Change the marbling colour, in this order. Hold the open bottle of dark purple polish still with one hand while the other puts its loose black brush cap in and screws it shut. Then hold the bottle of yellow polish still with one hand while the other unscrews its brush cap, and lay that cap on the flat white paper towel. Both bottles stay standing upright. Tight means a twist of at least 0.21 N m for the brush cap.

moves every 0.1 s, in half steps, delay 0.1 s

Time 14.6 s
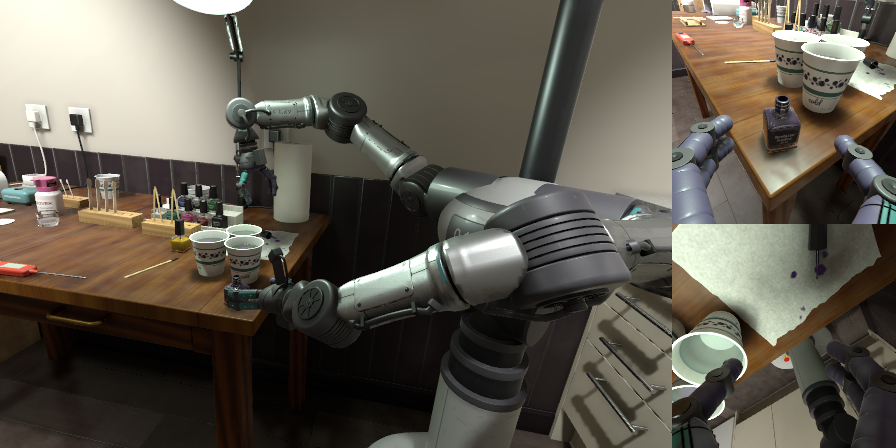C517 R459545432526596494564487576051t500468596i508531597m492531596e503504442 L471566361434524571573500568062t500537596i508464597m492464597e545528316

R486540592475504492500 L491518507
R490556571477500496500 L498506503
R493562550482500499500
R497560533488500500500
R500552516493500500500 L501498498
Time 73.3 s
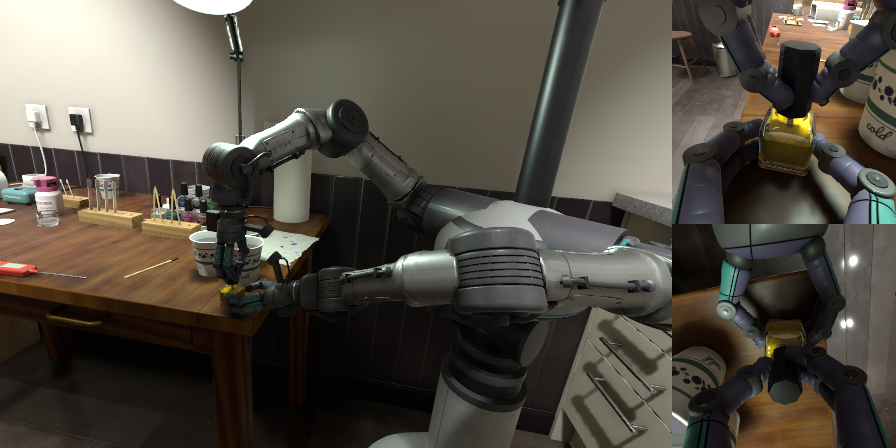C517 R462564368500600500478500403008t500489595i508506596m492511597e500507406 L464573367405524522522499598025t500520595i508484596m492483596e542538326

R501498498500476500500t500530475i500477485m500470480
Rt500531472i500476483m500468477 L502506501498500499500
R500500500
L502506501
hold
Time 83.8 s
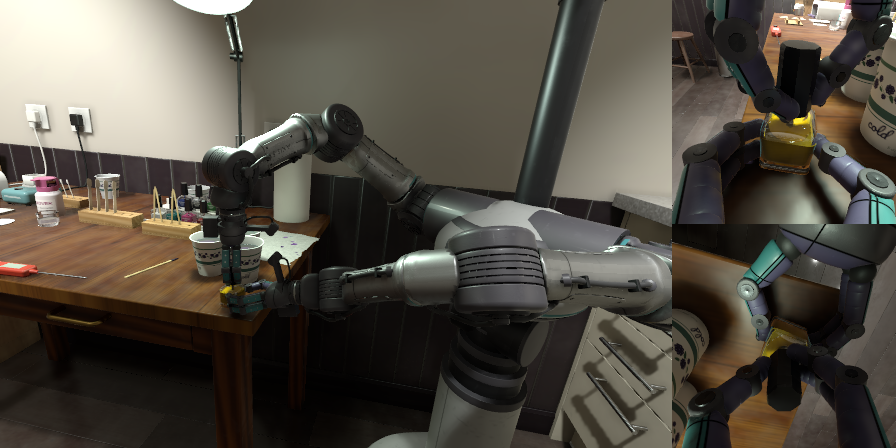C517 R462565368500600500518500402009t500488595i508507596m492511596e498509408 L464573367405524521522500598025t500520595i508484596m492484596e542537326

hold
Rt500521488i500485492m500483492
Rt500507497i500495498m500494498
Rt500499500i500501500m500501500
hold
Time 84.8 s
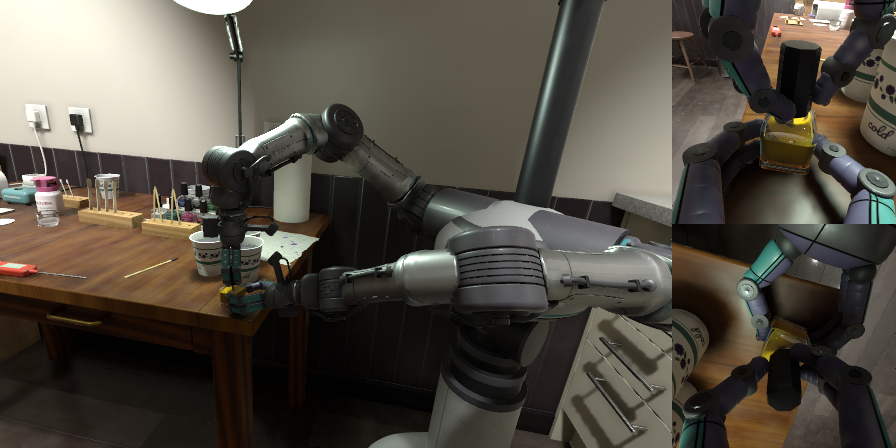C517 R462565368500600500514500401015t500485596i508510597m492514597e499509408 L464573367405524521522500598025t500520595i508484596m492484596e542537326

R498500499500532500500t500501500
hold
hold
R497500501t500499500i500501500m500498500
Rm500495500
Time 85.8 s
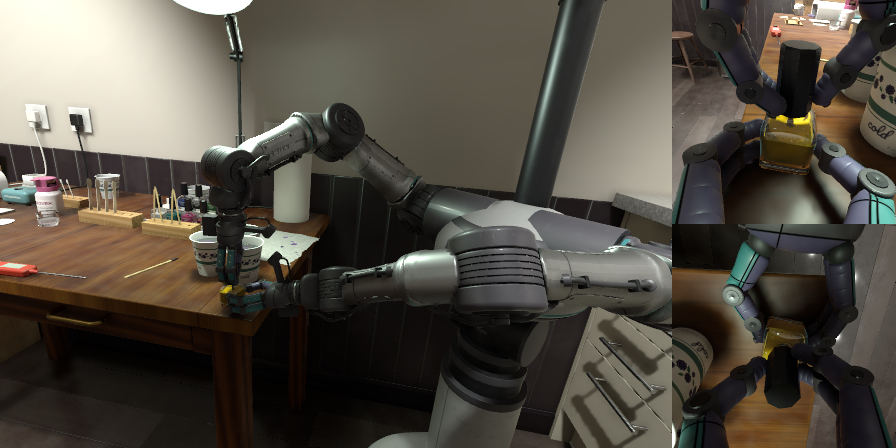C517 R462565368500600500496500400013t500486595i508510596m492511597e499508407 L464573367405524521522500598025t500520595i508484596m492484596e542537326

Rt500532472i500472480m500471479
Rt500532473m500471480
hold
Rt500531474i500471480
hold
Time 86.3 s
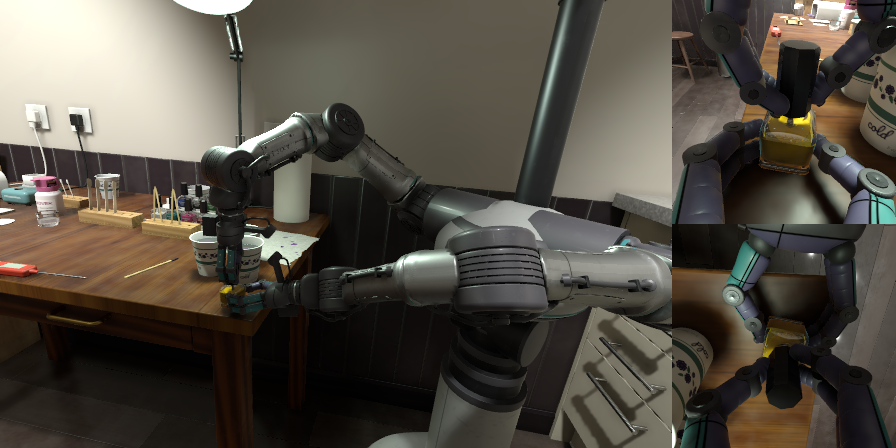C517 R462565368500600500496500400009t500488594i508509596m492510596e499508407 L464573367405524521522500598025t500520595i508484596m492484596e542537326

hold
hold
R498500499502498501500
R500500500502484501500
R502500501502470501500
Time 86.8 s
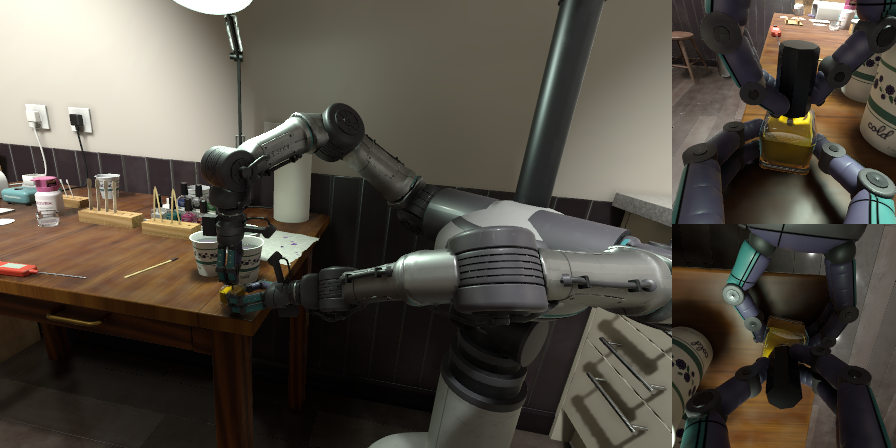C517 R462565368500600500501500400009t500488594i508509596m492509596e499508407 L464573367405524521522500598025t500520595i508484596m492484596e542537326

R502500501500462500500
R503500502501462498500
R503500502501476498500i500470478
hold
hold
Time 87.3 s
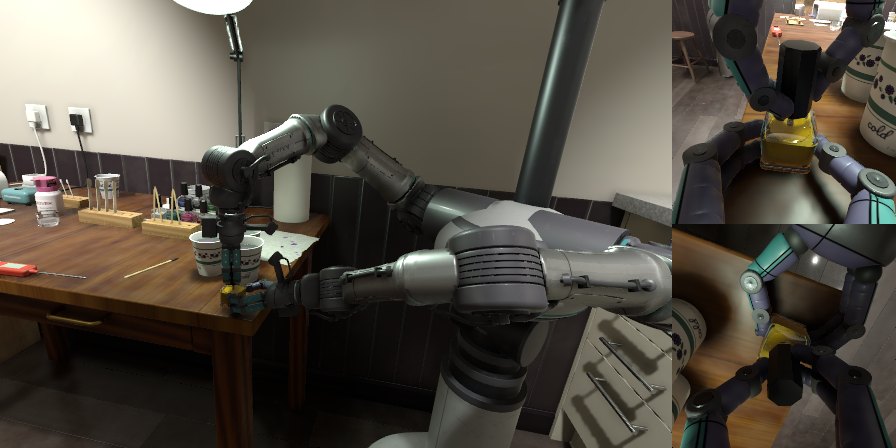C517 R462565368500600499524499403009t500488594i508509596m492509596e498509408 L464573367405524521521500598025t500521595i508485596m492484596e542537326

R503500502503486499500
R505500503503476499500
R505500503503482499500
Li500529483m500528486
hold
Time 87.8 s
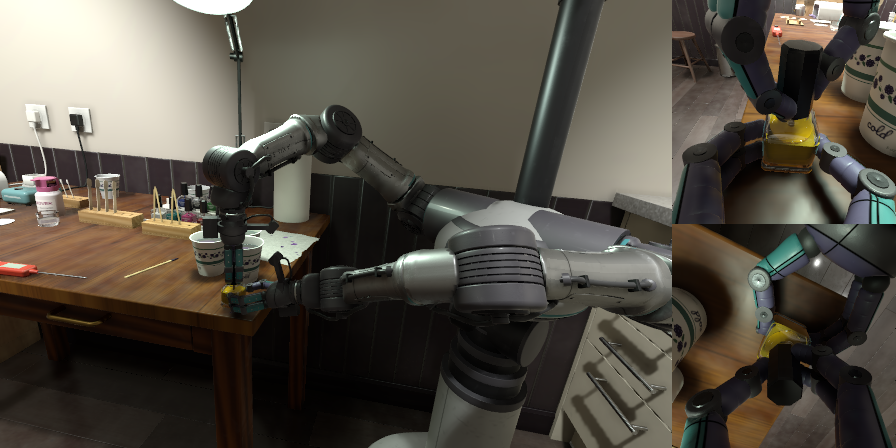C517 R462565368499600500534500406009t500488594i508510596m492509596e498509409 L464573367405524520521500598025t500521596i508485595m492485595e542537326

R503500502501496498500
hold
R503500502501494498500 Li500528485m500527487
R505500503503484499500
R507500504503476499500t500531475i500469477m500473481
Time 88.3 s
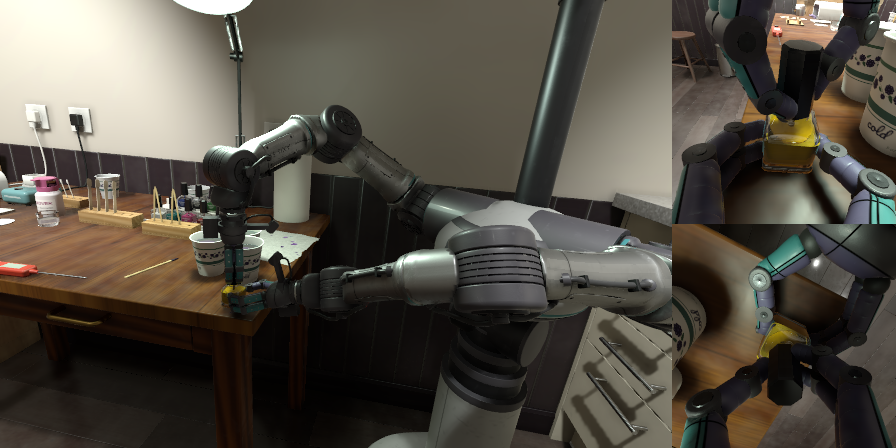C517 R462565368499600499536499407009t500488594i508510596m492509596e498509409 L464573367405524520521500598025t500521596i508486595m492485595e542537326

R505500503502482497500
hold
hold
hold
hold
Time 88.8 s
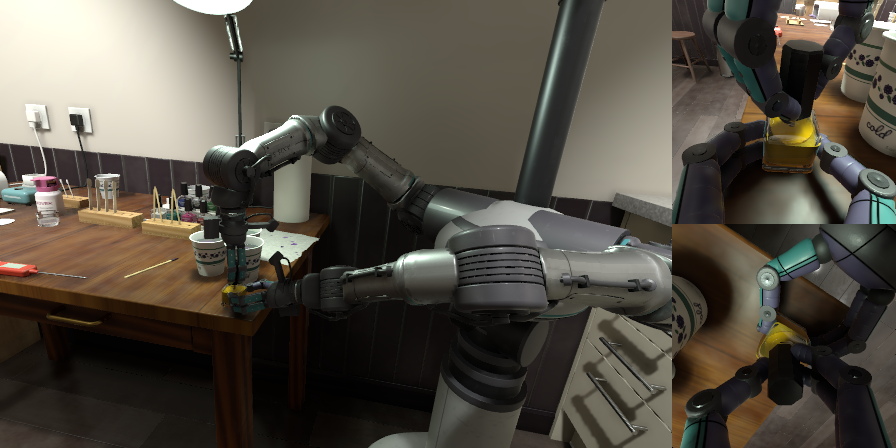C517 R462565368500600499544499410009t500488594i508509596m492509596e498510410 L464573367405524520521500598025t500522596i508486594m492486595e542537326

hold
R505500503503482499500
R504500505503468499500
R502500504501476498500
hold
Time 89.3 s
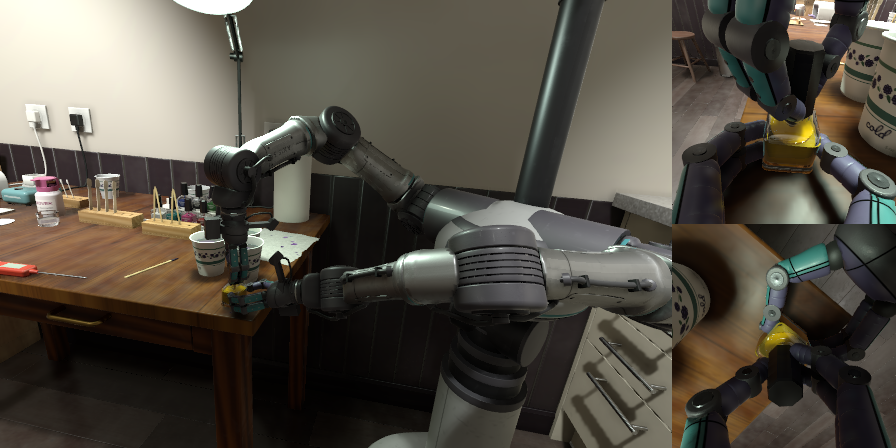C517 R462565368499600499555500416009t500488594i508509596m492509596e498510410 L464573367405524521521500598025t500522595i508486595m492486595e542537326

R502500501503496499500
hold
Ri500471476m500471480
R502500501500496500500t500529478i500472479m500474483
R500500500500474500500t500524485i500476484m500478488
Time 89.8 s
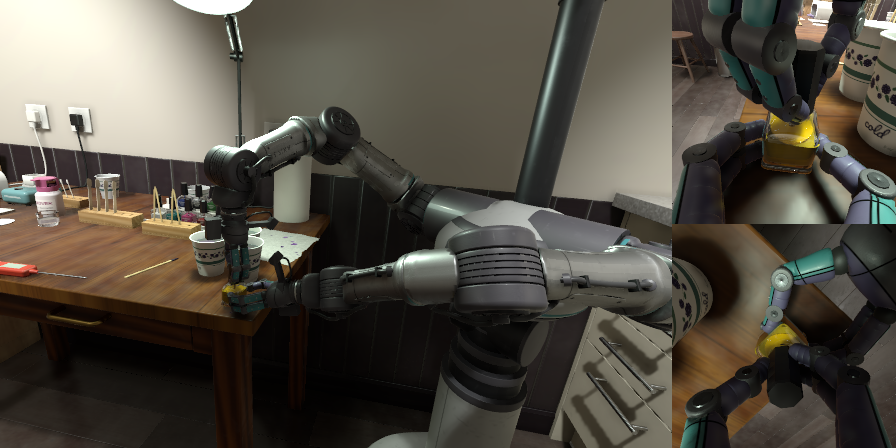C517 R463565368500600500558500419009t500488594i508508596m492509596e497510410 L464573367405524521522500598025t500522595i508486595m492485595e542537326

R497500501501450498500t500520490i500479487m500482491
R496500500503432499500t500518492i500482489m500484493
R497500498502420501500t500516493i500483490m500486493
R498500496500410500500t500515493i500485491m500488494
R498500496500402500500t500514494i500485492m500488495 Lt500463473
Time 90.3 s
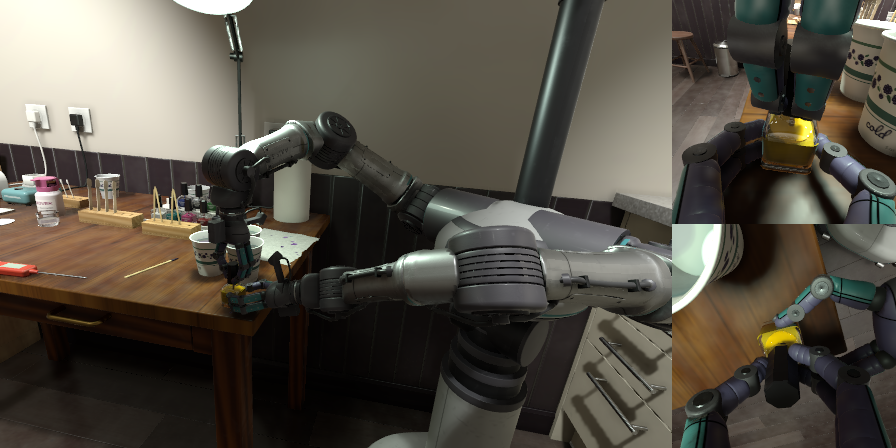C517 R462565368500600500593500462010t500487595i508508596m492509596e496512411 L464573367405524521522500598025t500521595i508485595m492485595e542537326

R498498496500398500500t500513495i500486493m500490496
R499500497500396500500
R499500497500396500500t500512495i500487493m500490496
R498500499500398500500 Lt500464474i500530483m500529485
R499500497500398500500m500491496
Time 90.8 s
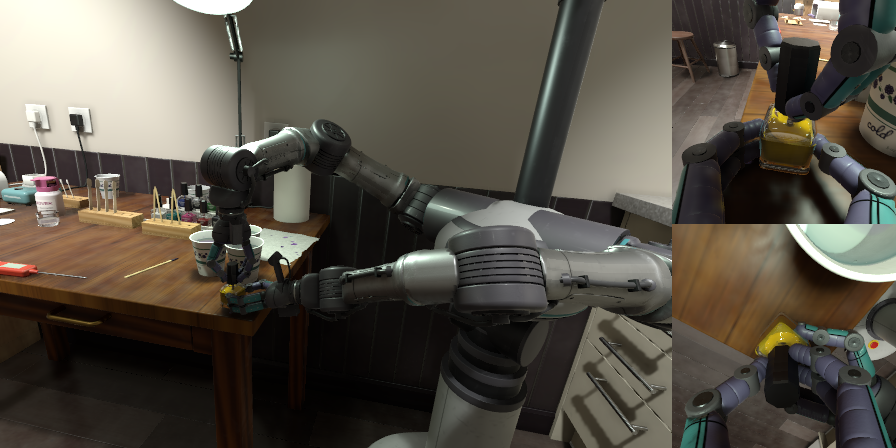C517 R462565368500600501584500555011t500487595i508509596m492509597e494516413 L464573367405524521522500598025t500520595i508484596m492484596e542537326

R501500498500396500500
R501500498500396500500t500511496
R499500497500396500500
R499500497499396497500
R501500498499398497500
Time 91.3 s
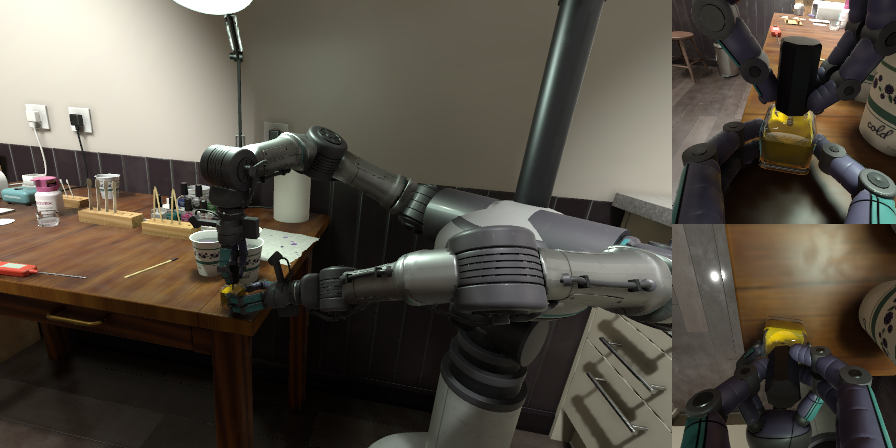C517 R462564368500600500502500600011t500487595i508509596m492510597e492519414 L464573367405524521522500598025t500520595i508484596m492484596e542537326

R501500498500398500500
R501500498500396500500
R501500498500396500500
R501500498500396500500
R501500498500396500500
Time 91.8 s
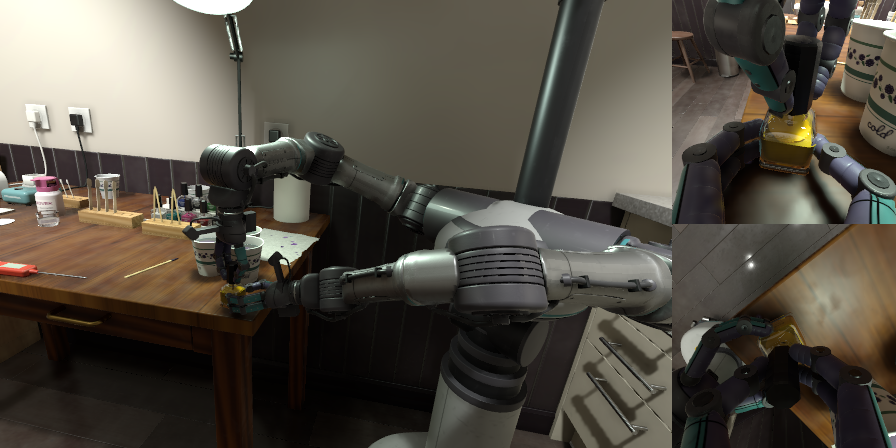C517 R462564368500600500418499558011t500487595i508509596m492510597e491521415 L464573367405524521522500598025t500520595i508484596m492484596e542537326

R502500501501398498500
R502500501501398498500
R500500500500396500500
R500500500498396499500
R500500500501400498500
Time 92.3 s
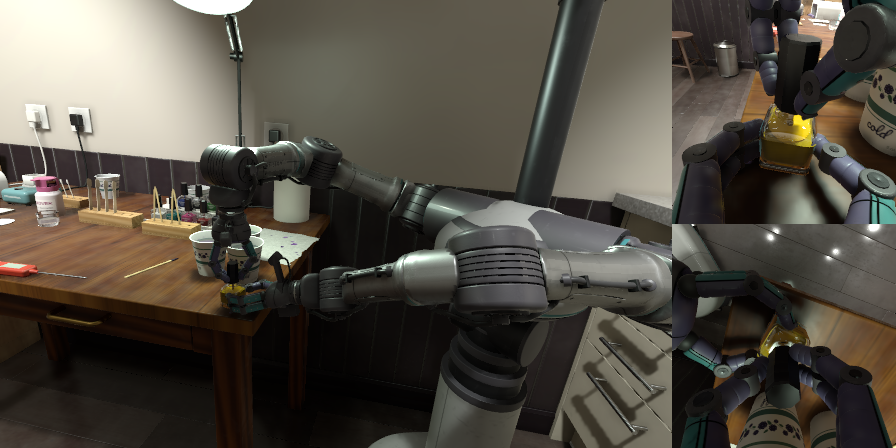C517 R462564368499600500406500465011t500487595i508509596m492510597e491523415 L464573367405524521522500598025t500520595i508484596m492484596e542537326

R500500500500414500500
R500500500500434500500
R500500500500462500500
hold
hold
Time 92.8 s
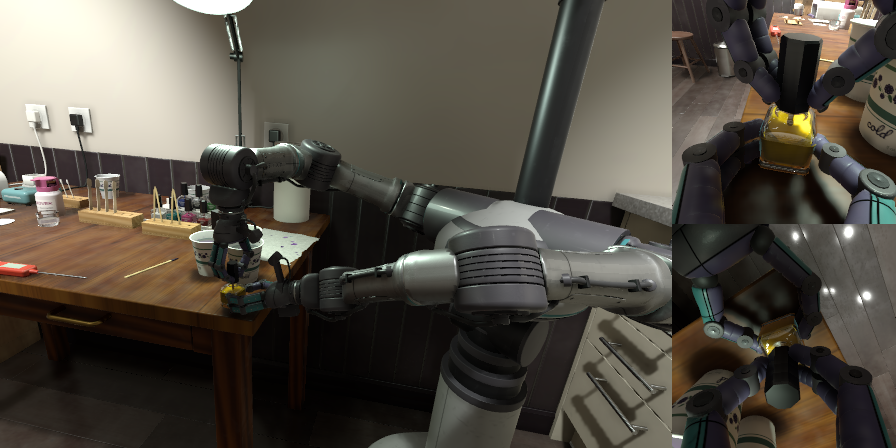C517 R462564368500600500442500418011t500487596i508508596m492510596e490525415 L464573367405524521522500598025t500520595i508484596m492484596e542537326

hold
hold
Rt500509497i500491496m500493498
Rt500503499i500497499m500498499
Rt500499500i500501500m500501500
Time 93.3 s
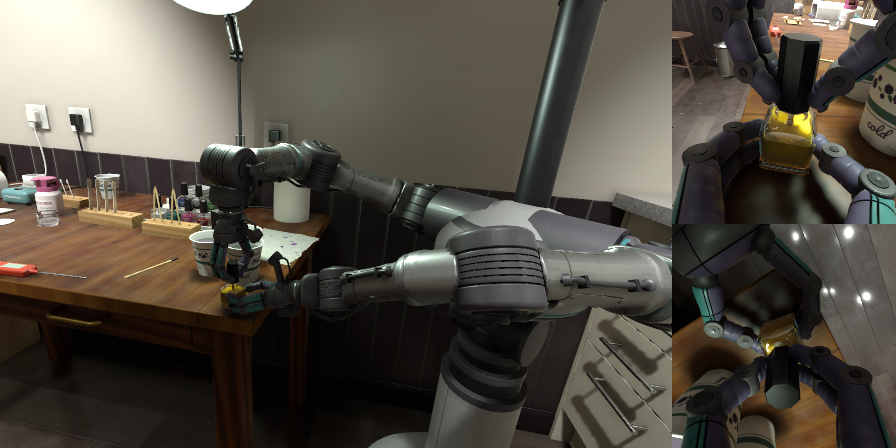C517 R462564368500600500442500418011t500487596i508508596m492510597e490525415 L464573367405524521522500598025t500520595i508484596m492484596e542537326

hold
R500500500t500499500i500501500m500501500
Rt500499500m500501500
Rt500497500i500503500m500503500
Rt500495500i500507500m500507500
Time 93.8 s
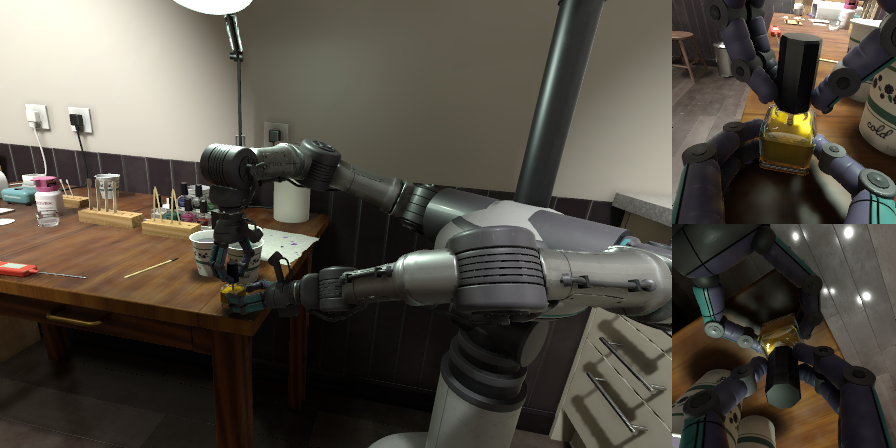C517 R462564368500600500442500418015t500485596i508511596m492512597e490525415 L464573367405524521522500598025t500520595i508484596m492484596e542537326

Ri500509500m500508499
Rt500498500i500506500m500506500
Rm500502500
Lt500464475m500530484
R500500500500504500500
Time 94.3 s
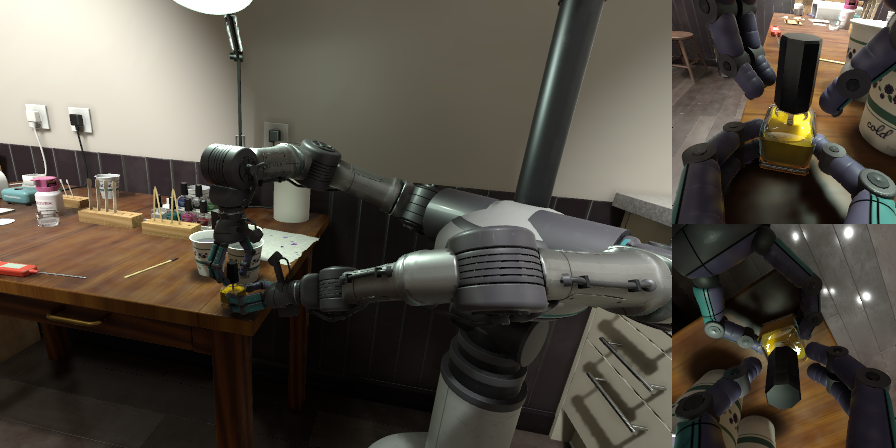C517 R462564368500600500442500418026t500481596i508518596m492519597e490525415 L464573367405524521522500598025t500520595i508484596m492484596e542537326

R500500500500522500500
R499500502500544500500
R499500502500572500500
R500498500500594500500
R500498500500602500500
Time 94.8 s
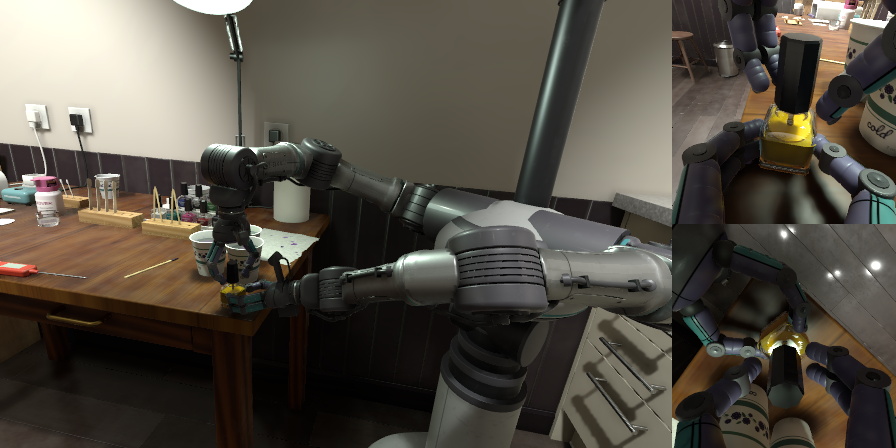C517 R462564368500600500414500449026t500481596i508518596m492518597e490524416 L464573367405524521522500598025t500520595i508484596m492484596e542537326

R498500499500604500500
R498500499500604500500
R500498500500604500500
R500498500500604500500
R500500500500604500500
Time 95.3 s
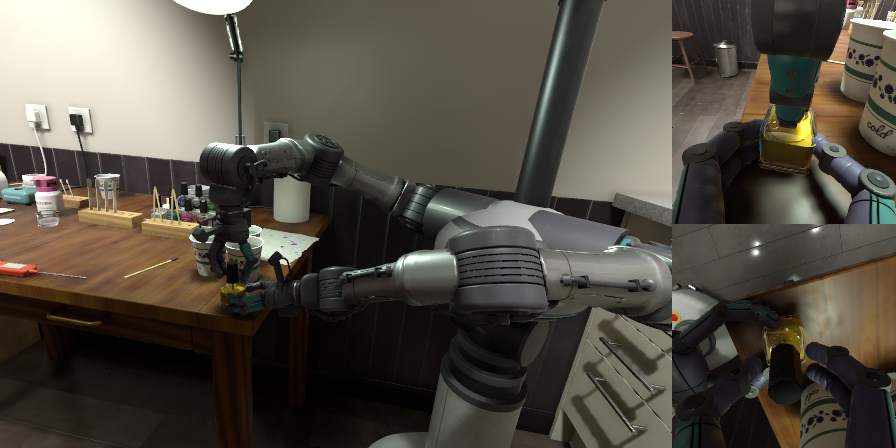C517 R462564368500600500410500543026t500481596i508518596m492518597e491522415 L464573367405524521522500598025t500520595i508484596m492484596e542537326

R500500500500604500500
R500498500500604500500
R500498500500604500500
R500500500500604500500
R500500500502604501500
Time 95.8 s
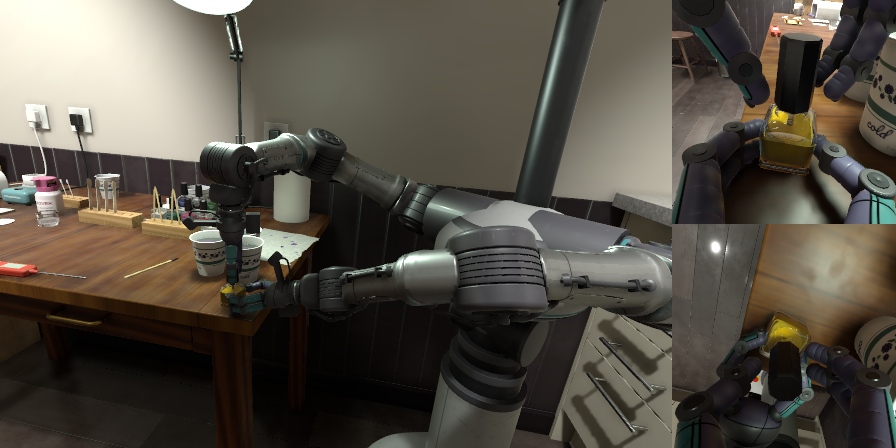C517 R462563368500600500486500599026t500481596i508518596m492518597e492520414 L464573367405524521522500598025t500520595i508484596m492484596e542537326

R500500500502604501500
R500498500500604500500
R497498501500604500500
R498498499500604500500
R500500500500604500500
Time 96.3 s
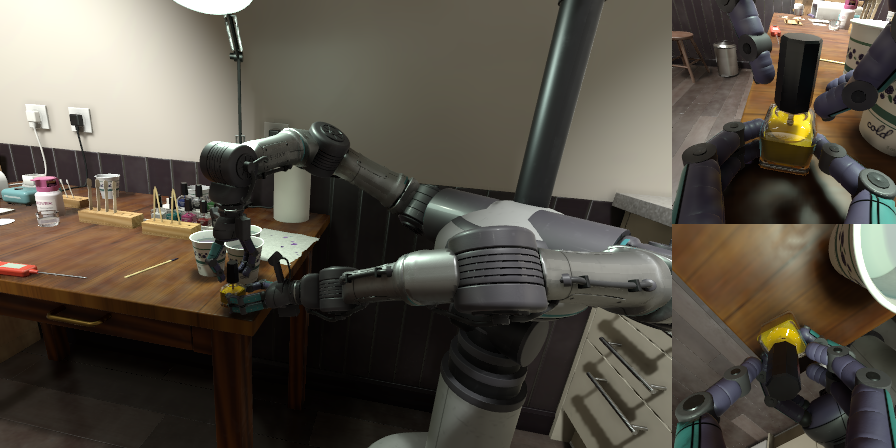C517 R462563368500600500581500559026t500481596i508518596m492518597e494516413 L464573367405524521522500598025t500520595i508484596m492484596e542537326

R500500500500604500500e510482492
R500500500500600500500
R500500500500586500500
R499500502500566500500
R500498500500538500500
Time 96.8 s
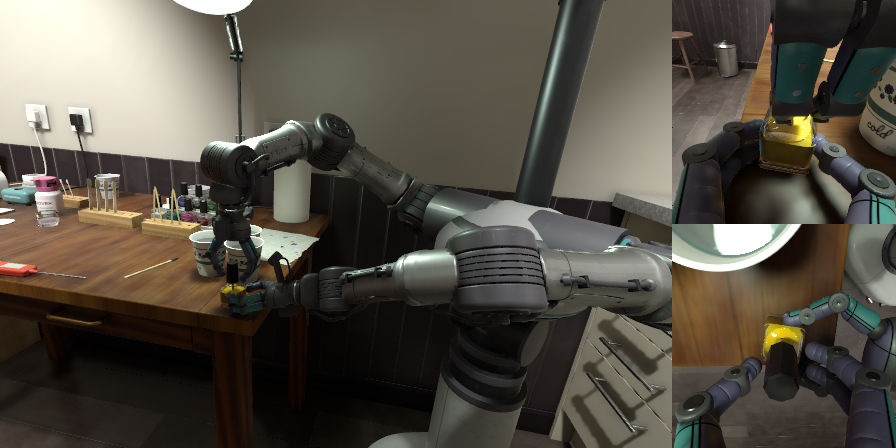C517 R462563368500600500599500484026t500481596i508518596m492518597e495513412 L464573367405524521522500598025t500520595i508484596m492484596e542537326

hold
hold
hold
hold
Rt500503500i500498500m500497500
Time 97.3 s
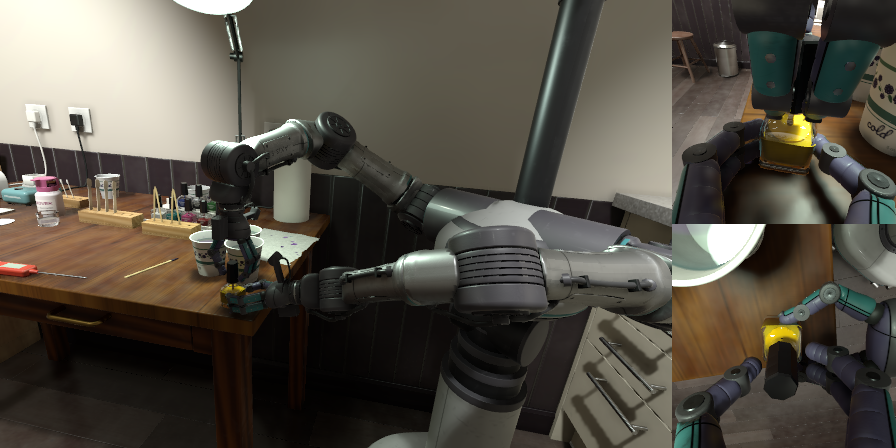C517 R462563368500600500596500474026t500481596i508518596m492518597e496512411 L464573367405524521522500598025t500520595i508484596m492484596e542537326

Rt500504500i500496500m500495500
Rt500504500
Rt500504500i500496500m500495500
Rt500501500i500496500m500495500
Rt500499500i500496501m500495500
